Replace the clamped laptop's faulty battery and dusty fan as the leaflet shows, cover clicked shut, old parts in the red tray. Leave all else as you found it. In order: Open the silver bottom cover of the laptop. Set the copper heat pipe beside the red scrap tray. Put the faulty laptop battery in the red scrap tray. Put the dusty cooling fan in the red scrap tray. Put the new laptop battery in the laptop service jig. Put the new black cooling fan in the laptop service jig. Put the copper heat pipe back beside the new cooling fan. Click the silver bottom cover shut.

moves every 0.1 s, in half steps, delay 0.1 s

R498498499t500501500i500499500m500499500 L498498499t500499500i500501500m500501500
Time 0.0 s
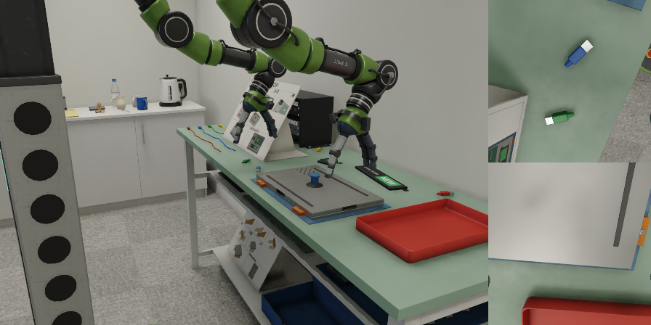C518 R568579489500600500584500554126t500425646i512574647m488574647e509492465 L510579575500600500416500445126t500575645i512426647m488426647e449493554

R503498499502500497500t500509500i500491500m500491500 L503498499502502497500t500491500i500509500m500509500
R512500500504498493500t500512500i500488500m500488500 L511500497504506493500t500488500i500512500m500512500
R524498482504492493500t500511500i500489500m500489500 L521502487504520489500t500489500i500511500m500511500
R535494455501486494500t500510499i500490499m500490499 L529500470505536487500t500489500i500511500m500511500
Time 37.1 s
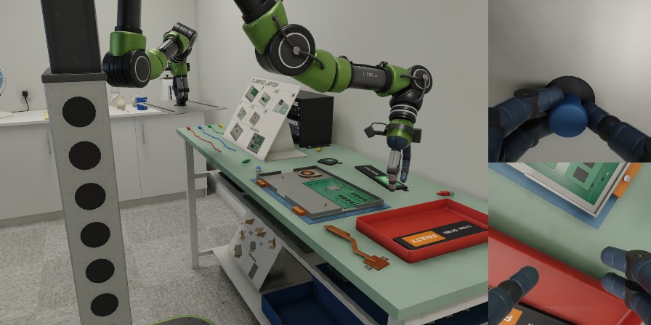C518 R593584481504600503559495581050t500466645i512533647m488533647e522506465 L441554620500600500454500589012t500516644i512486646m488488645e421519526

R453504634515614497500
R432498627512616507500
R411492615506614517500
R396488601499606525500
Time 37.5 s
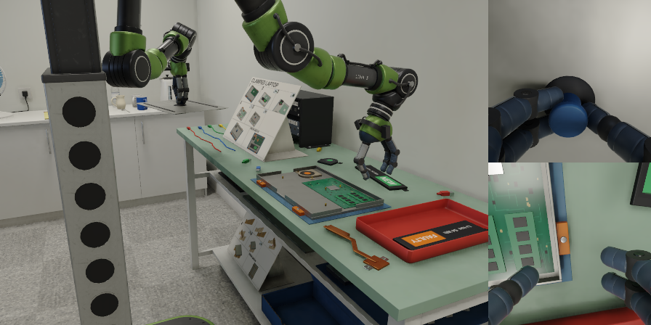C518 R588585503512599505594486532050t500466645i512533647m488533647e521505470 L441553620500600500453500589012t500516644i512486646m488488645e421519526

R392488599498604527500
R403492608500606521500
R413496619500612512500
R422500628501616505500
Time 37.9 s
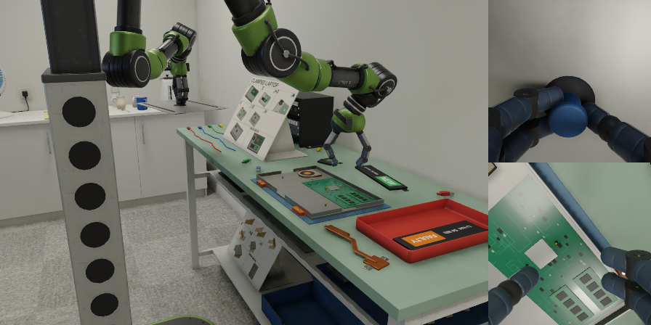C518 R572584520503600500596497473050t500466645i512533647m488533647e514508472 L441553620500600500453500589012t500516644i512486646m488488645e421519526

R425504626502614504500
R431512620503608502500
R443518599503588502500
R460524569503562502500 Lm500512495
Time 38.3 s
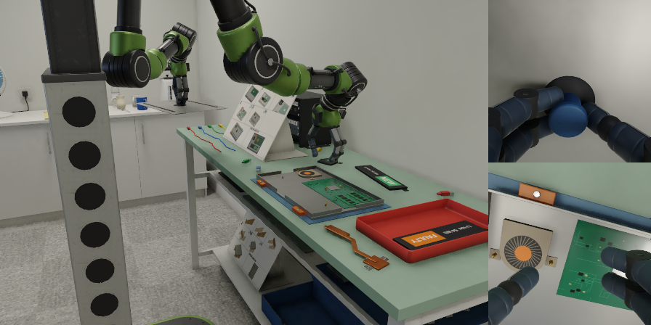C518 R560584540500600499563499422050t500466645i512533647m488533647e505512473 L441554621500600500453500589012t500516644i512486646m488488645e421519526

R476524537503536499500
hold
R495508504
hold
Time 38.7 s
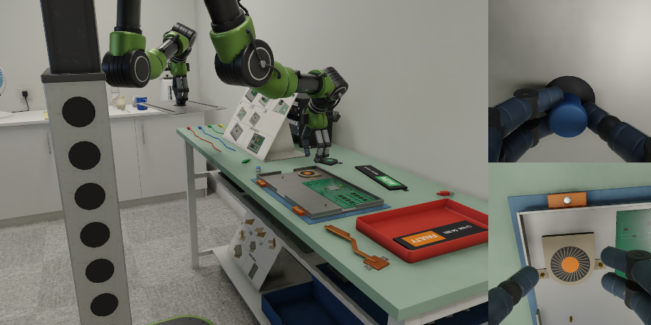C518 R555588548500600499540499408050t500466645i512533647m488533647e501513474 L441554621500600500453500589012t500516644i512486646m488488645e421519526

hold
hold
R499508497t500497500i500502500m500502500
R499520497
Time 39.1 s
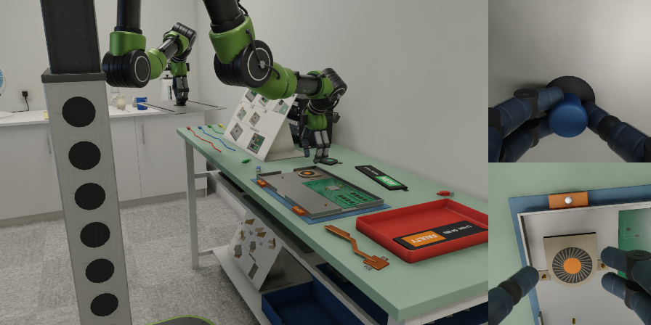C518 R555588549500600500539500408050t500466645i512533647m488533647e501513474 L441554621500600500453500589012t500516644i512486646m488488645e421519526

R500540496502500501500i500502500m500502500
R500552496
R499550497
R499538497
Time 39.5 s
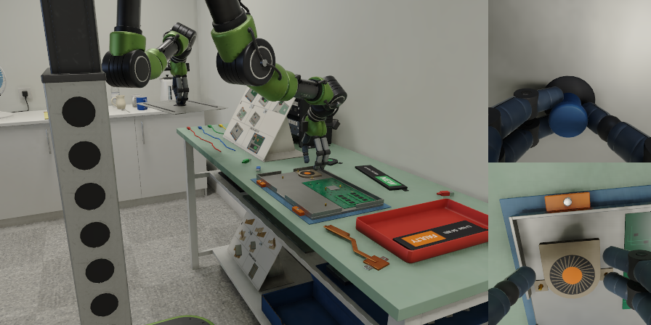C518 R555595549500600500539500408054t500464645i512535647m488535647e502513475 L441554621500600500453500589012t500516644i512486646m488488645e421519526

R499522497
hold
hold
hold
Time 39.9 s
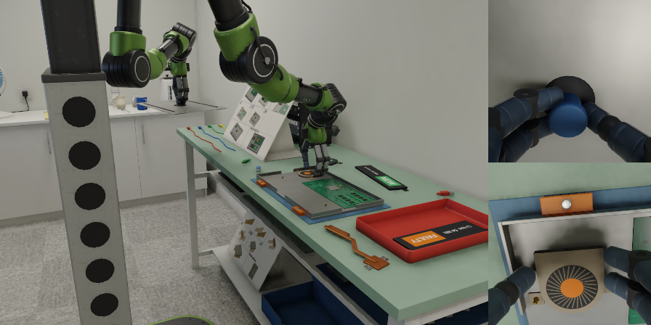C518 R555599549500600500539500408054t500464645i512535647m488535647e504512477 L441554621500600500453500589012t500516644i512486646m488488645e421519526

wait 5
Rt500508500i500492500m500492500
Rt500512500i500488500m500488500
Rt500512500i500488500m500488500
Rt500505499i500495499m500495499
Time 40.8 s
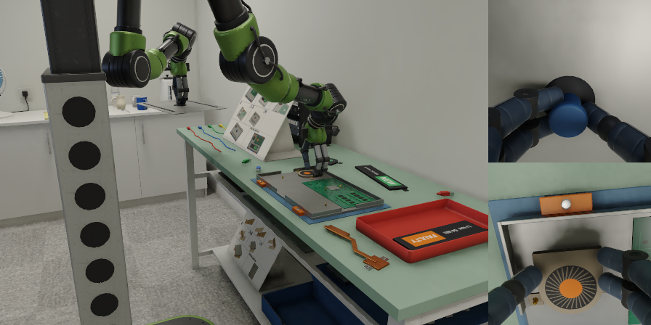C518 R555598549500600500539500408040t500471646i512528647m488529647e504512477 L441553621500600500453500589012t500516644i512486646m488488645e421519526

Rt500515495i500488496m500487496
Rt500525490i500480493m500480493
R497500498t500528488i500477492m500477492
hold
R497498498
R497496498
R497492498
R497488498
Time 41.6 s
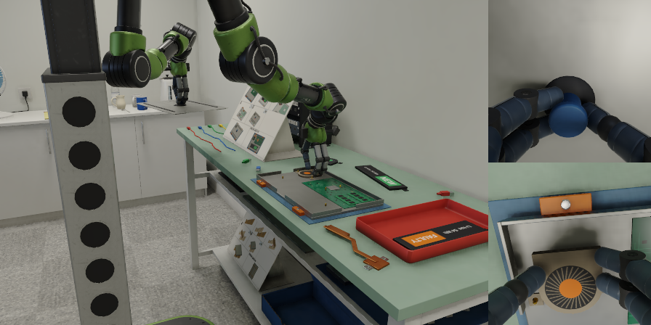C518 R555598549500600500539500408039t500472645i512528647m488528647e503512476 L441554621500600500453500589012t500516644i512486646m488488645e421519526

R497482498
R497478498
R497480498
hold
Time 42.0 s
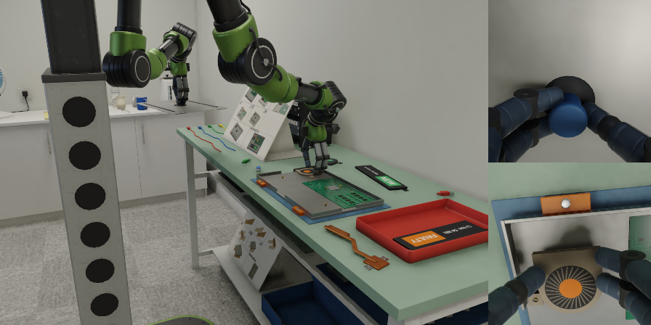C518 R555597548500600500539500408039t500472645i512528647m488528647e503512476 L441554621500600500453500589012t500516644i512486646m488488645e421519526

R501492498
hold
hold
R499498497
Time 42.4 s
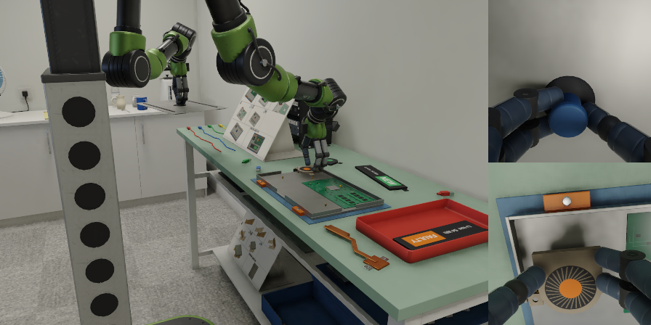C518 R555595549500600500539500408039t500472645i512528647m488528647e502513475 L441554621500600500453500589012t500516644i512486646m488488645e421519526

R499496497
R498484496
R500470493500504500500
R506450473500512500500
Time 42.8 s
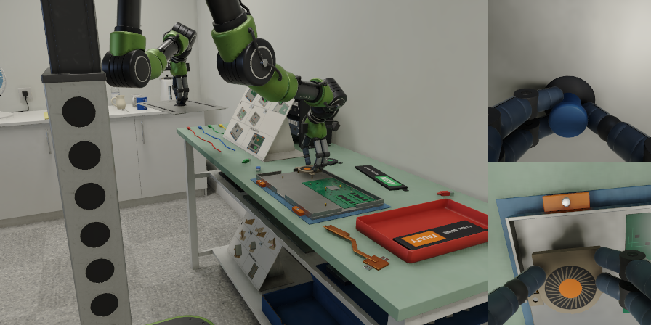C518 R555594548500600500539500408039t500472645i512528647m488528647e502513475 L441554621500600500453500589012t500516644i512486646m488488645e421519526

R518438445500526500500
R529444410500540500500
R536460382499552502500
R541478364499560502500
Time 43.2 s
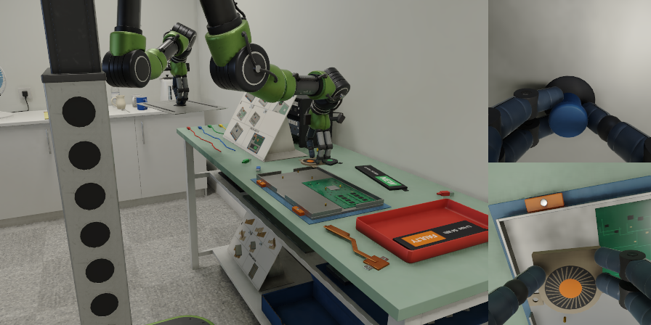C518 R557586542500600500528500404039t500472645i512528647m488528647e498516469 L441554621500600500453500589012t500516644i512486646m488488645e421519526

R544490359500564500500
R545496357498566499500
R545498357498566499500
R545500357498566499500
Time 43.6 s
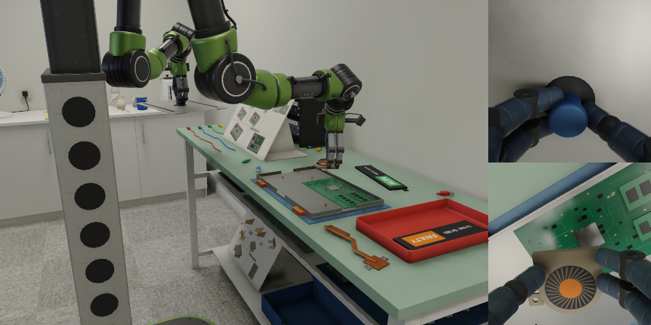C518 R565583520499600501494501400039t500472645i512528647m488528647e490520458 L441553620500600500453500589012t500516644i512486646m488488645e422519526

R545500357498566499500
R545500357498566499500
R545500357498566499500
R545500357498566499500
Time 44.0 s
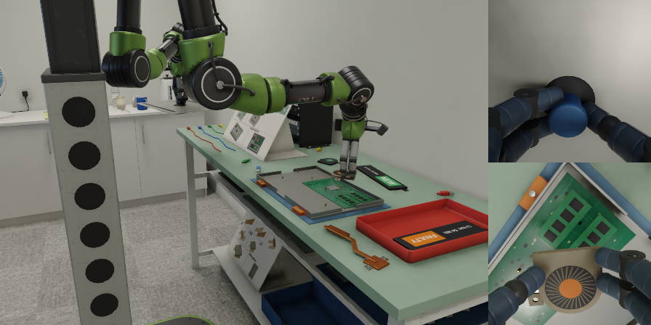C518 R571583500499600501462500407039t500472645i512528647m488528647e484521451 L441553620500600500453500589012t500516644i512486646m488488645e421519526

R546500356497566501500
R545500357498566499500
R545502357498566499500
R543508365498562499500
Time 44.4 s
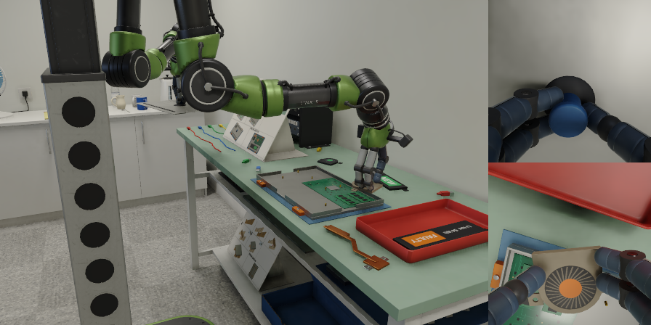C518 R580584474499600501428500431039t500472645i512528647m488528647e482521448 L441553620500600500453500589012t500516644i512486646m488488645e421519526

R539514377498556499500
R529522410497542501500
R517526443497526501500
R509520473
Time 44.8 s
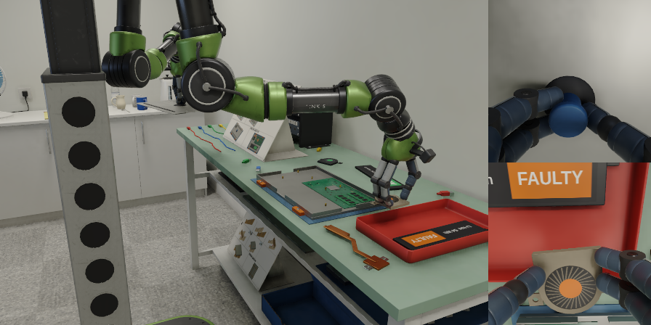C518 R585585456499600501411500455039t500472645i512528647m488528647e484521447 L441553620500600500453500589012t500516644i512486646m488488645e421519526

R502512489498504499500
R500502496
hold
R498498499
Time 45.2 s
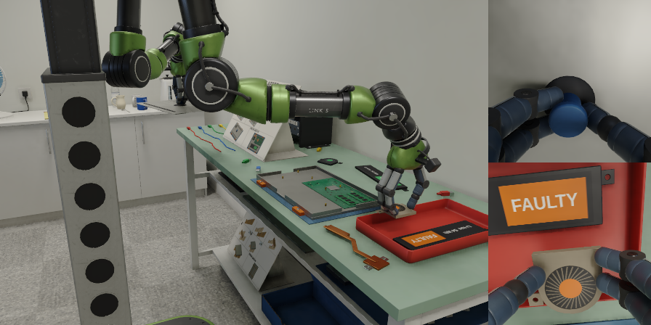C518 R587588451499600500408499462039t500472645i512528647m488528647e486521446 L441553620500600500453500589012t500516644i512486646m488488645e421519526

hold
R498504499500502500500
R498516499
R501534498500504500500
R501554498
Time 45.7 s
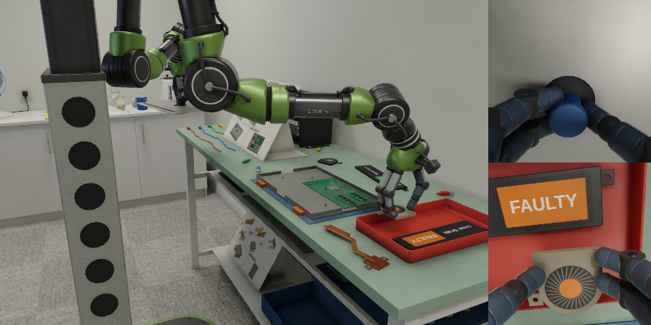C518 R587590451499600500407499463039t500472645i512528647m488528647e486521447 L441553620500600500453500589012t500516644i512486646m488488645e421519526

R501560498
R498552499
R498534499
R497518498
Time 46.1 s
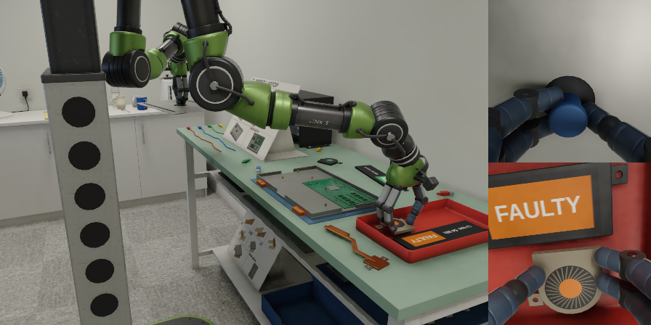C518 R588599450499600500407499464039t500472645i512528647m488528647e488521446 L441553620500600500453500589012t500516644i512486646m488488645e421519526

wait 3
Ri500478493m500477493
Rt500520493i500484495m500483495
Rt500506498i500495498m500495498
Rt500495501i500504500m500504500
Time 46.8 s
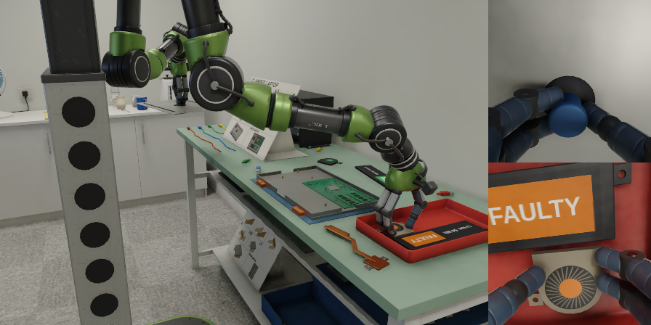C518 R587600450499600500407499464039t500472645i512528647m488528647e488521446 L441553620500600500453500589012t500516644i512486646m488488645e421519526

Rt500494501i500505500m500505500
Rt500493501i500506500m500506500
Rt500494500i500503500m500503500
Rt500497500
R500498500t500500499
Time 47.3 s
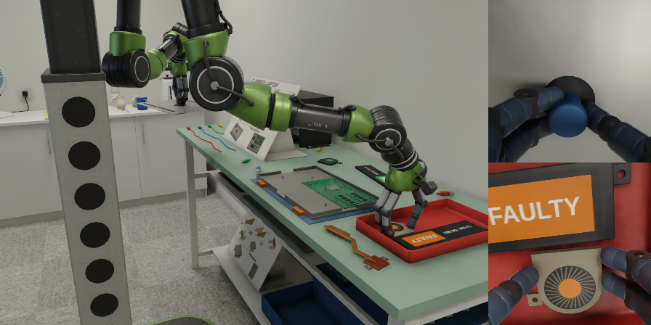C518 R587600450499600500407499464051t500466646i512533647m488533647e488521446 L441553620500600500453500589012t500516644i512486646m488488645e421519526

R500486500t500501500 Lt500487495m500513494
R500470500
R501442498
R510418499500502500500
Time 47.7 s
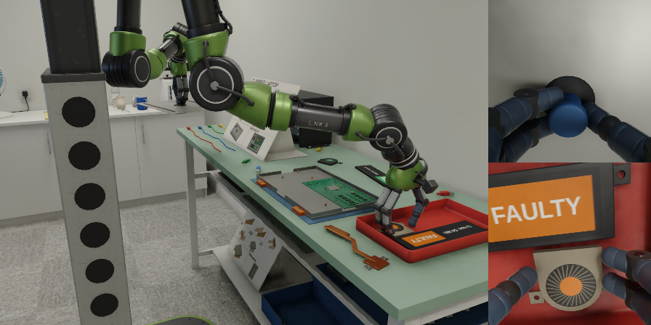C518 R587599450499600500407499464051t500465645i512533647m488533647e488521446 L441553620500600500453500589012t500516644i512487646m488488645e421519526

R544414495500508500500
R582428490500514500500
R616454486500518500500
R632480484500520500500
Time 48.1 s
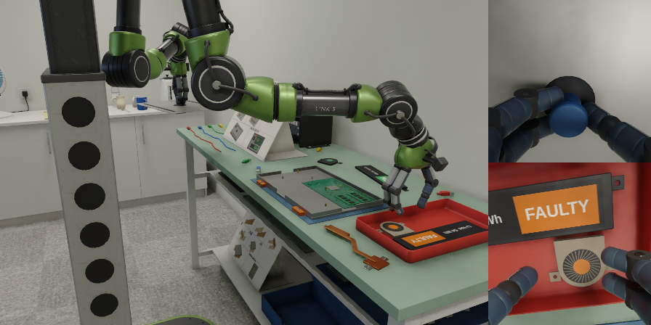C518 R593586450500600500406500467051t500466646i512533647m488533647e491520446 L441553620500600500453500589012t500516644i512487646m488488645e421519526

R628502486500520500500
R612518486501518498500
R577528491499512497500
R543530493
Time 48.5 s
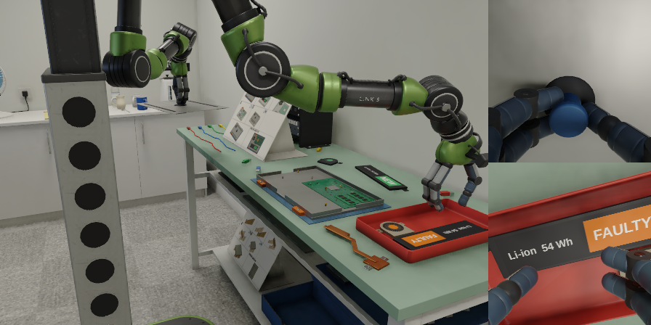C518 R614586448499600500403499477051t500466646i512533647m488533647e512513446 L442553620500600500454500589012t500516644i512487646m488488645e421519526

R515522497
hold
hold
R500498500
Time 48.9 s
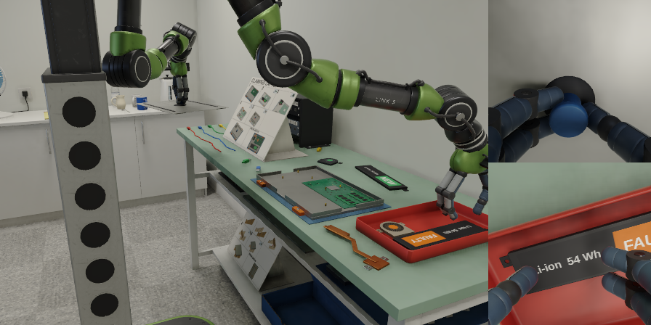C518 R619590447500600500402500480051t500466646i512533647m488533647e519510446 L441553620500600500454500589012t500516644i512487646m488488645e421519526

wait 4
R497498501
hold
R497498501
hold
hold
B501502500
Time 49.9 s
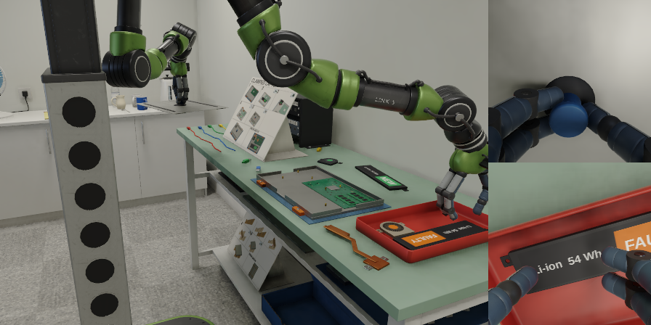C518 R620590447500600500402500480051t500466646i512533647m488533647e519510446 L441553620500600500453500589012t500516644i512487646m488488645e421519526

B503509500
B505519500
B508529500
B511538500
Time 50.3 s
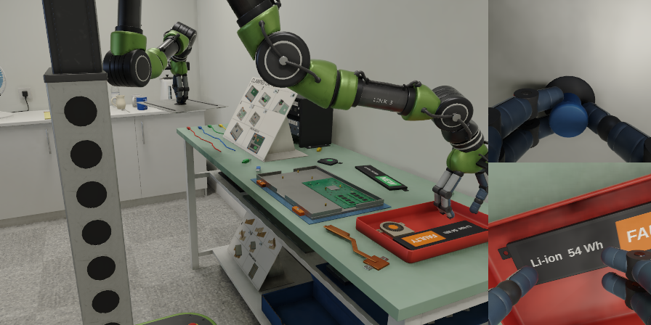C518 R619590451500600500402500480051t500466646i512533647m488533647e519510449 L441553624500600500454499589012t500516644i512487646m488488645e421519530

B514546500
B516553500
B518559500
B519564499
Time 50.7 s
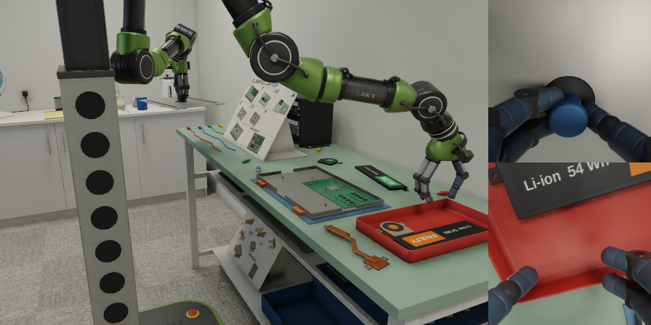C518 R617590470500600500402500480051t500466646i512533647m488533647e517510468 L439553643500600500453500589012t500516644i512487646m488488645e419519549

B520567499
B520568500
B520568500
B520566500
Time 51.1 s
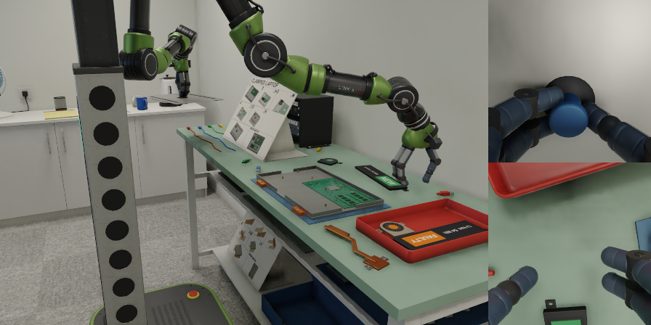C518 R614590498500600500402500480051t500466646i512533647m488533647e514510497 L436553671500600500454500589012t500516644i512487646m488488645e416519577

B519563500
B517558500
B515552500
B514545500
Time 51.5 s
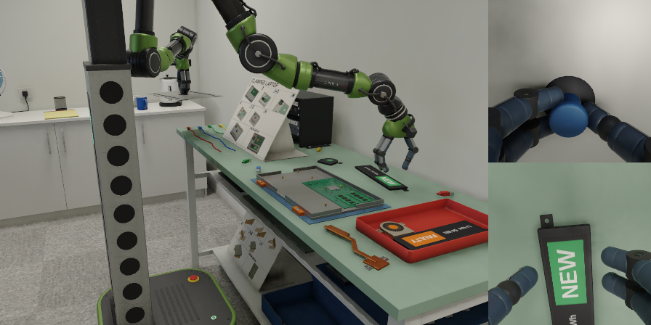C518 R610590529500600500402500480051t500466646i512533647m488533647e510510524 L433554702500600500454500589012t500516644i512487646m488488645e413519605

B511537500
B508528499
B505518500
B503508500
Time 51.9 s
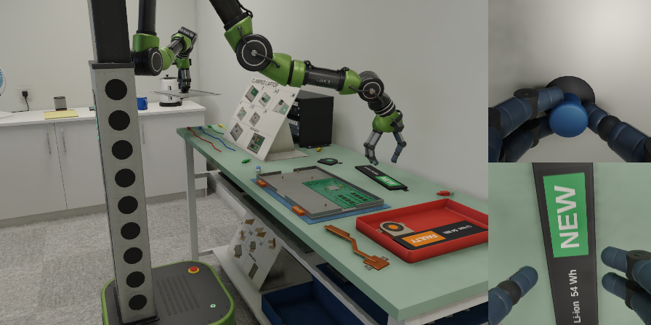C518 R609590543500600499402500480051t500466646i512533647m488533647e508510541 L431554717500600499454500589012t500516644i512487646m488488645e411519621

hold
hold
hold
hold
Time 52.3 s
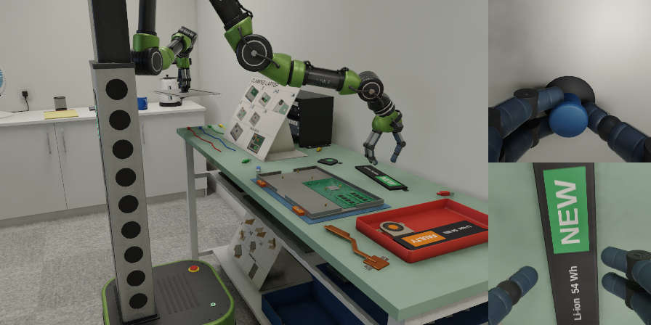C518 R609590544500600500402500480051t500466646i512533647m488533647e508510543 L431553717500600500454500589012t500516644i512487646m488488645e411519623

hold
hold
hold
hold
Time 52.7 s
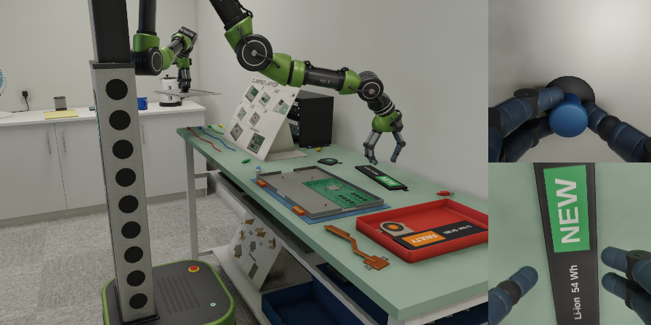C518 R609590544500600500402500480051t500466646i512533647m488533647e508510543 L431554718500600500454500589012t500516644i512487646m488488645e411519624

hold
R496510502t500496500i500504500m500504500
R494522506
R491542511t500497500
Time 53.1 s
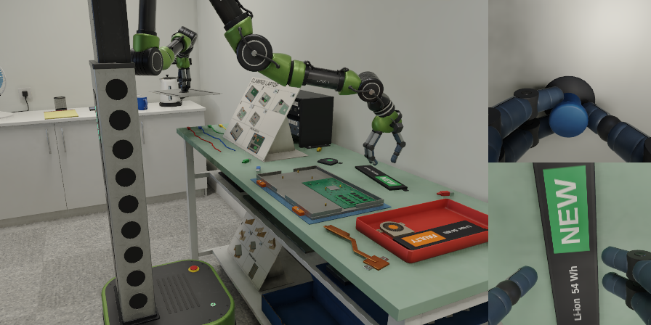C518 R609590544500600500402500480052t500465646i512534647m488534647e508510543 L431553718500600500454500589012t500516644i512487646m488488645e411519624

R490554513
R491552511
R494542506
R496524502
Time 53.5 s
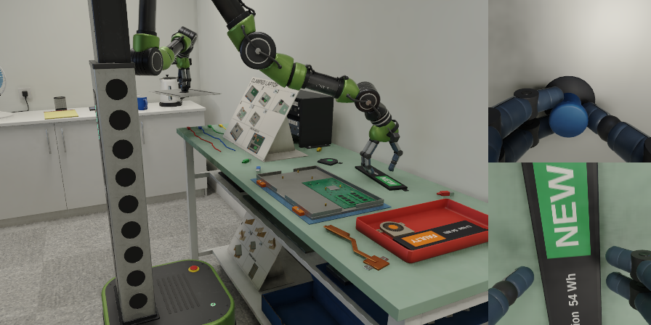C518 R608599546500600500402500480058t500462646i512537647m488537647e511508544 L431553718500600500454500589012t500516644i512487646m488488645e411519624

R497510501
hold
hold
hold
hold
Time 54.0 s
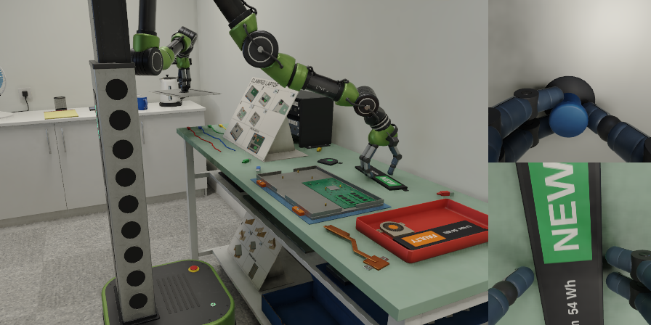C518 R608601546500600500402500480058t500462646i512537646m488537647e512507544 L431553718500600500454500589012t500516644i512487646m488488645e411519624

Rt500508500i500492500m500492500
Rt500512500i500488500m500488500
Rt500512500i500488500m500488500
Rt500502500i500499500m500499500
Rt500511497i500492498m500492498
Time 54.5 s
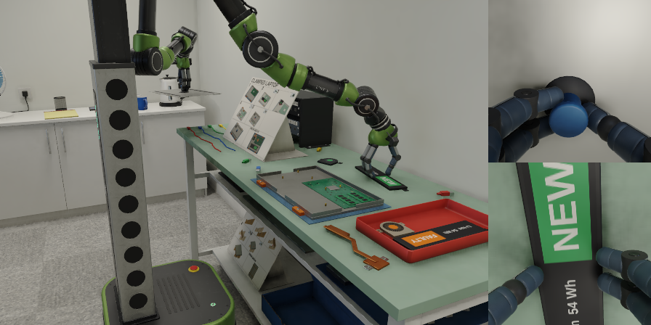C518 R608601546500600500402500480043t500470646i512529647m488530647e512507544 L431553718500600500454500589012t500516644i512487646m488488645e411519624

Rt500522492i500483495m500483495
Rt500530487i500477492m500477492
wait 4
R497494501
R497490501
R498486499
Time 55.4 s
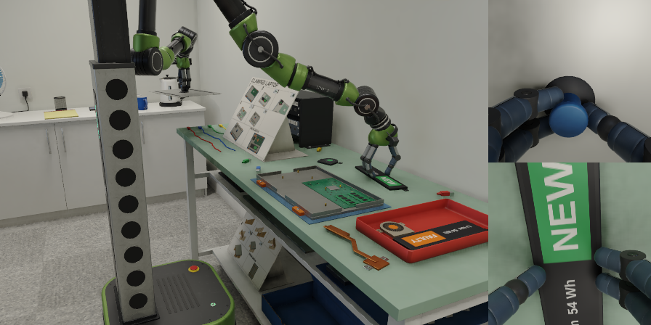C518 R608601546500600500402500480039t500472645i512528647m488528647e512507544 L431553718500600500454500589012t500516644i512487646m488488645e411519624

R500480500
R498478499
R498478499
R498484499
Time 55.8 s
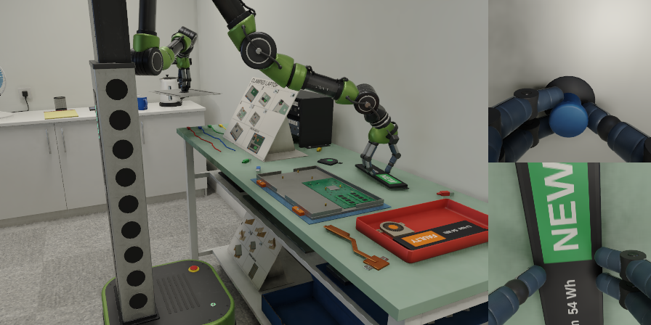C518 R607599546500600500402500480039t500472645i512528647m488528647e511508544 L431553718500600500454500589012t500516644i512487646m488488645e411519624

hold
hold
hold
R497484501
